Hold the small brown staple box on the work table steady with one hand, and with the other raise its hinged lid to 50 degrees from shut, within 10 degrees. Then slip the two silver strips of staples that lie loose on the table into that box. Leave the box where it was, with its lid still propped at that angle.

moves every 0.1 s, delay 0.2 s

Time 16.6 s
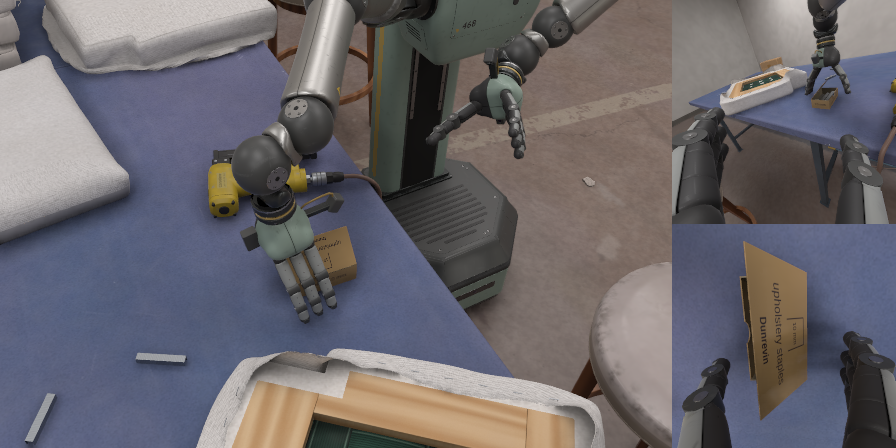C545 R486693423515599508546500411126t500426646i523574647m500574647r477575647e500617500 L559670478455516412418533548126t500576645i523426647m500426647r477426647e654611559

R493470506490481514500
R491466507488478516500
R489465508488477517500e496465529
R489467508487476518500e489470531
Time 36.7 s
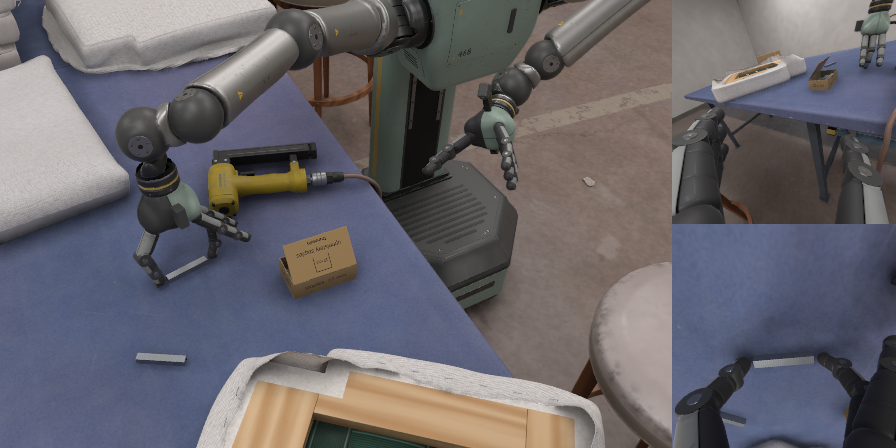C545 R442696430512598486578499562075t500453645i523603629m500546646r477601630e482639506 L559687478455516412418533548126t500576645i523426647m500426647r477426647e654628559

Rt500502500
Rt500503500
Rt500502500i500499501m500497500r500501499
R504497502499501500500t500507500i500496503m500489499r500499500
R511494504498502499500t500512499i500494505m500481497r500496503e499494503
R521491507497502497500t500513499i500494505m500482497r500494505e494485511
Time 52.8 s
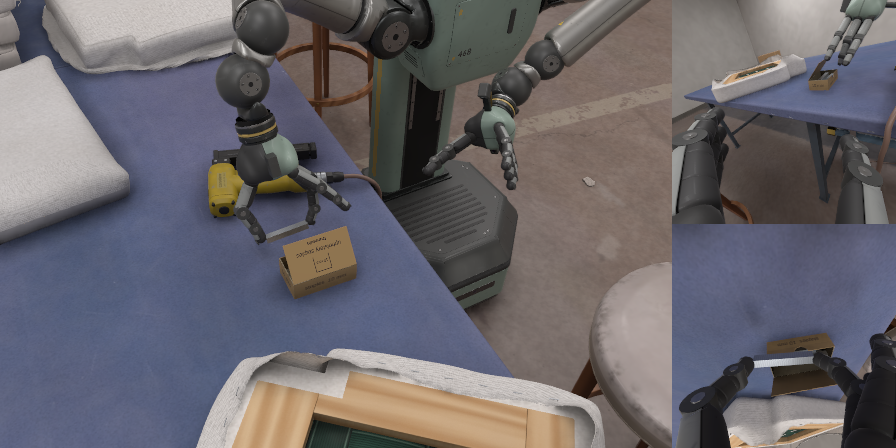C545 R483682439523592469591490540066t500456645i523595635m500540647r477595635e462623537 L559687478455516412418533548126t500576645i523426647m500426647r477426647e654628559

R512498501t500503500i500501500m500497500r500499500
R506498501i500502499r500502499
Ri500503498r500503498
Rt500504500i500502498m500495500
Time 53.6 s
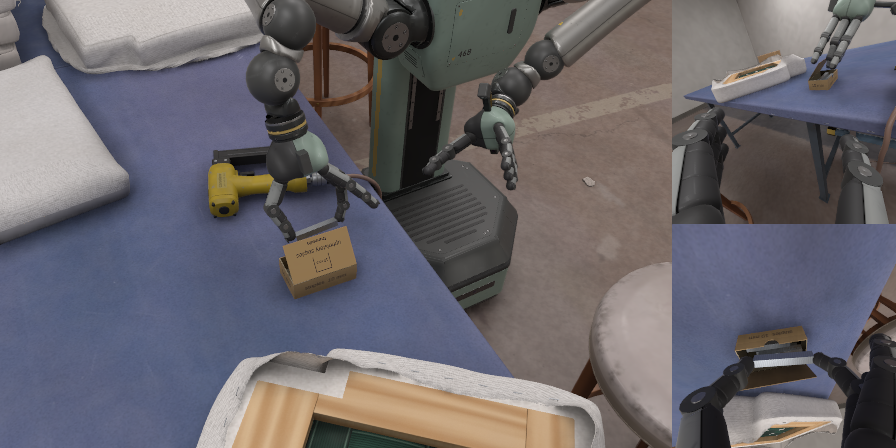C545 R492681439524592469591490541067t500456645i523595635m500541647r477594636e463623536 L559687478455516412418533548126t500576645i523426647m500426647r477426647e654628559

R502513493m500495500
R502512494t500503500m500496500r500501500
R502509495i500501499r500501499
R501506498r500501499
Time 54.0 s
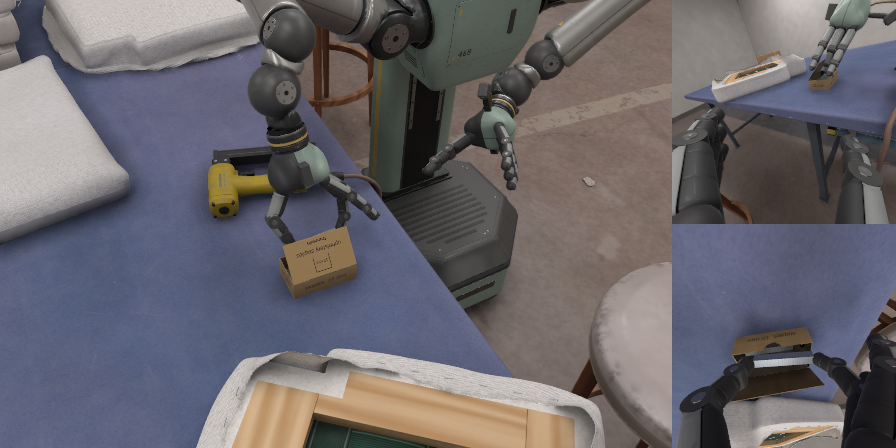C545 R493685437524592470591490541066t500456645i523593637m500540647r477592637e464624534 L559687478455516412418533548126t500576645i523426647m500426647r477426647e654628559

R500503500t500504499i500501500m500494499
R500501501i500499501r500499500
Rr500498501
Rt500501500m500498500r500499501
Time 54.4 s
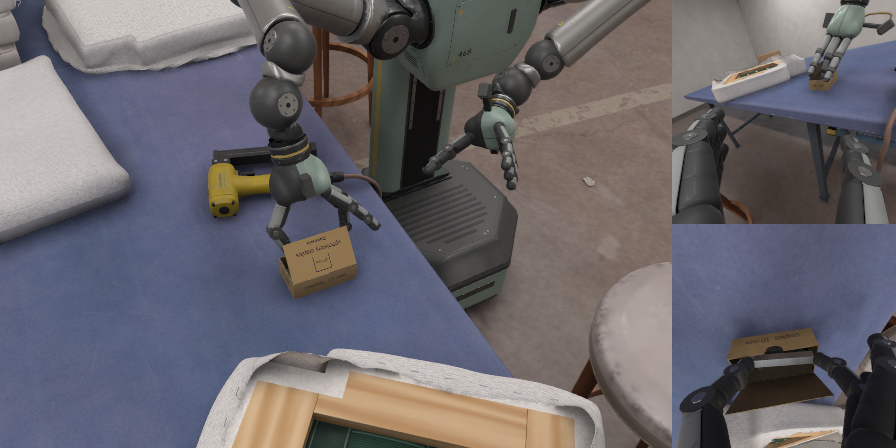C545 R493688435524592469591490541066t500457645i523594636m500541647r477593636e464626532 L559687478455516412418533548126t500576645i523426647m500426647r477426647e654628559

Ri500501500m500499500r500501500
Rt500500501i500502499m500499500
Rt500499500m500500499
Rm500501500
Rt500499500i500503497
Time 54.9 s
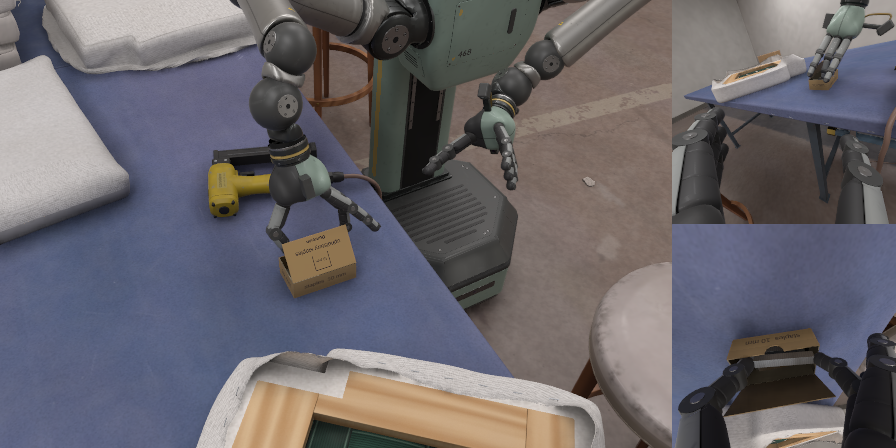C545 R493688435524592469591490541068t500456645i523594636m500542647r477593637e464626532 L559687478455516412418533548126t500576645i523426647m500426647r477426647e654628559

Rt500498500i500503497m500501501
Rt500494500i500503498m500504500
Rt500492500i500507495m500505500r500504496
Rt500492500i500506495r500507495
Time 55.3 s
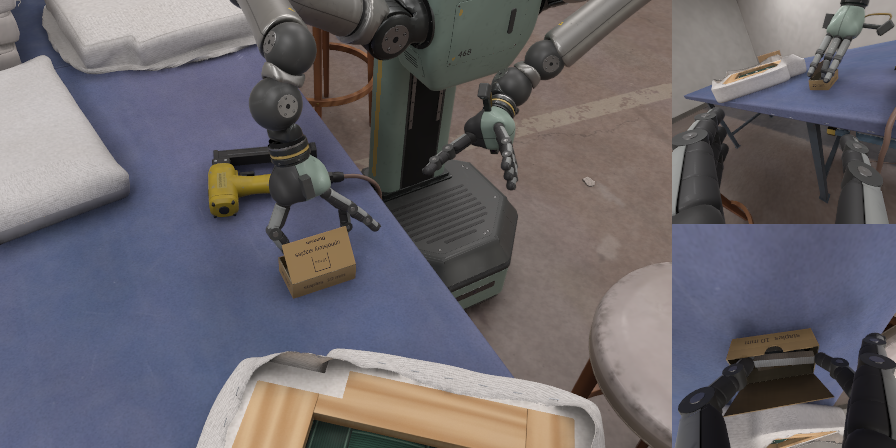C545 R493688435524592469591490541070t500456645i523592638m500543647r477593637e464626532 L559687478455516412418533548126t500576645i523426647m500426647r477426647e654628559

Rt500494500r500508494
Ri500504497r500506495
Ri500505496
R500495503i500505496r500502498
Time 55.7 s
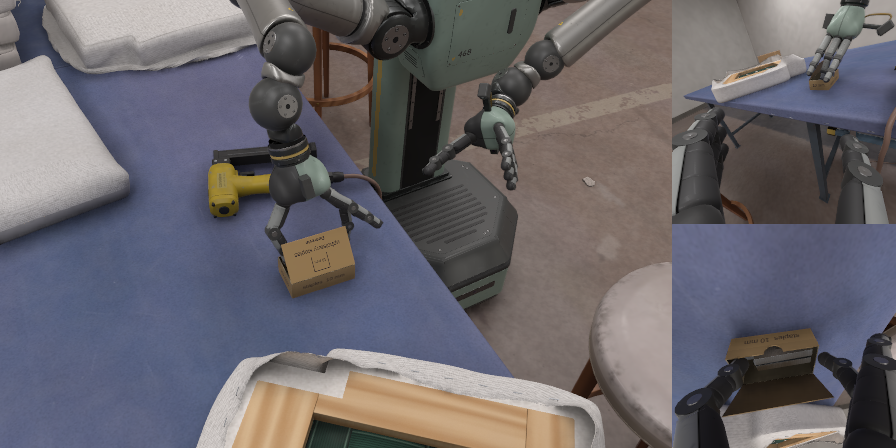C545 R493688435524592470591490541081t500449645i523594636m500547647r477600632e464626532 L559687478455516412418533548126t500576645i523426647m500426647r477426647e654628559

R498488506i500504497r500504496
R496479510500499500500t500501500i500504497r500504496
R494470514t500503500r500504496
R494465516i500504496
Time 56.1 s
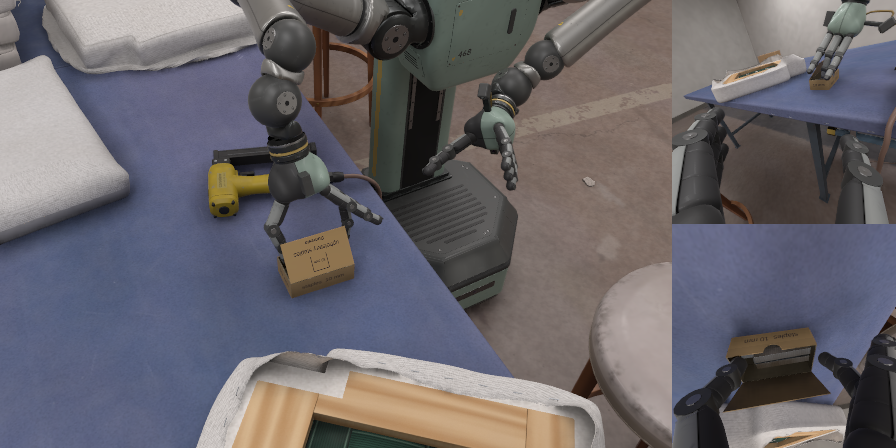C545 R493686436524592469591490541083t500447645i523597634m500548647r477600632e464625533 L559687478455516412418533548126t500576645i523426647m500426647r477426647e654628559

R493464517e508479514
R493467516e511477514
R494471514i500503498
R496478511
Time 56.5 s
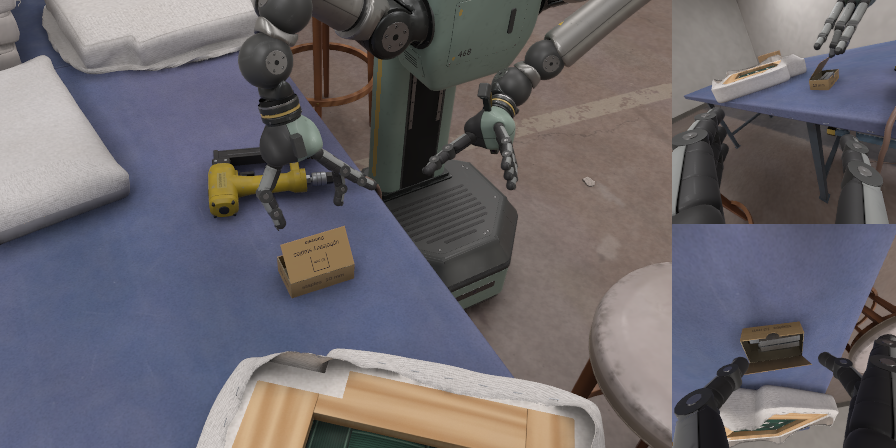C545 R490673442524592470590490542081t500449645i523599632m500548647r477600632e465618539 L559687478455516412418533548126t500576645i523426647m500426647r477426647e654628559

R497483508i500504496
R498489506i500502498
R500494504
hold
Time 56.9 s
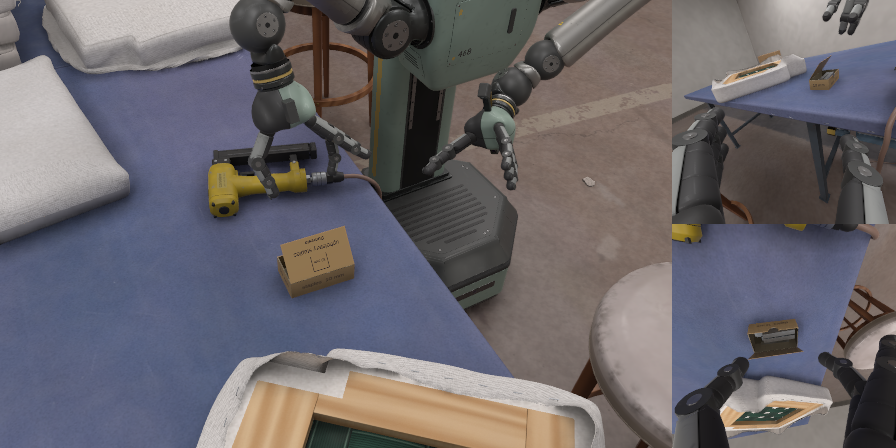C545 R488663446524592470590490541080t500450645i523601630m500548647r477600632e468612544 L559687478455516412418533548126t500576645i523426647m500426647r477426647e654628559

hold
hold
R500499501
hold
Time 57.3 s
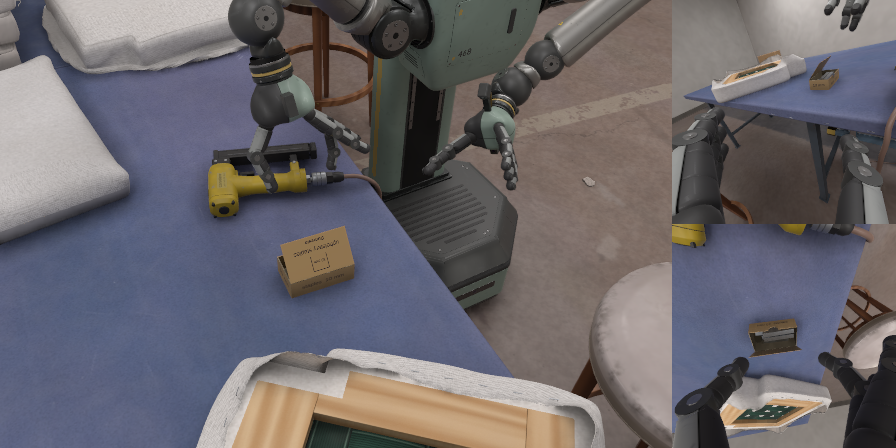C545 R487661447524592470590490541080t500450645i523603629m500548647r477600632e469611544 L559687478455516412418533548126t500576645i523426647m500426647r477426647e654628559

hold
hold
hold
hold
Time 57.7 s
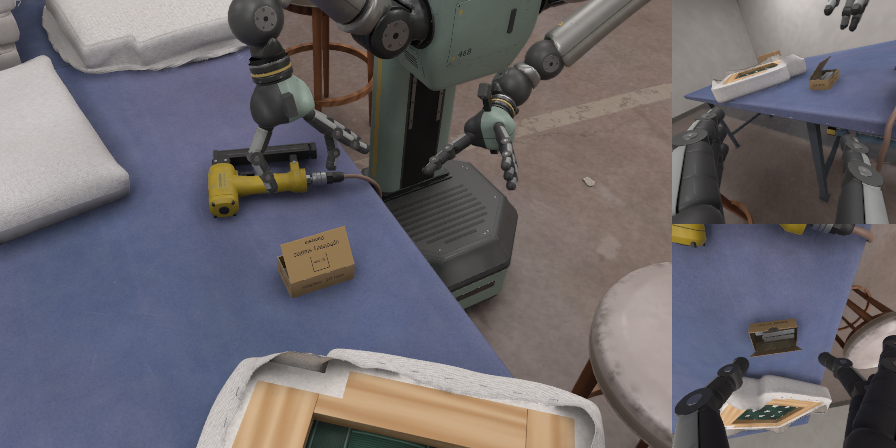C545 R487662447524592470590490541080t500450645i523603629m500548647r477600632e469611544 L559687478455516412418533548126t500576645i523426647m500426647r477426647e654628559

hold
hold
hold
hold
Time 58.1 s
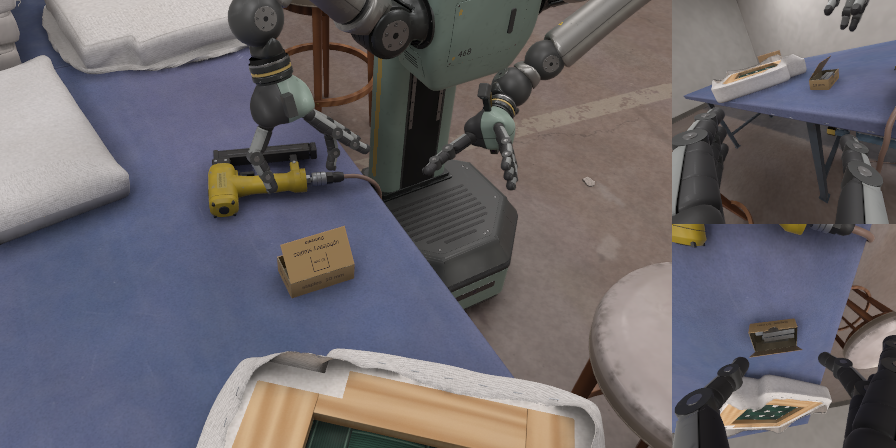C545 R487662447524592470590490541080t500450645i523603629m500548647r477600632e469611544 L559687478455516412418533548126t500576645i523426647m500426647r477426647e654628559

done
